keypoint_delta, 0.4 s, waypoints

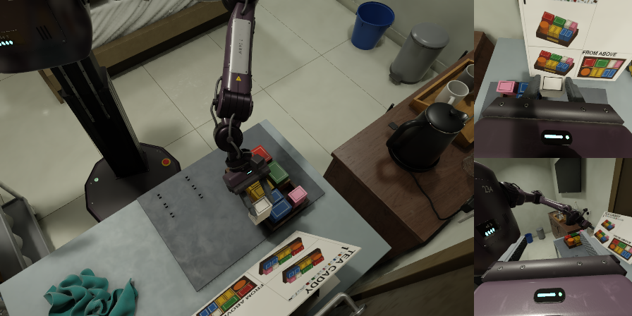R -508 538 394, 93 7 37, 36 11 -92, 110. L 83 808 315, 43 68 -59, -81 0 -59, 50. Base. Camera 1015, 2 87 49, 100 -2 0

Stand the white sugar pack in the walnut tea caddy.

R501500500499500500499500500 L601512611506499503498499499 B500500500
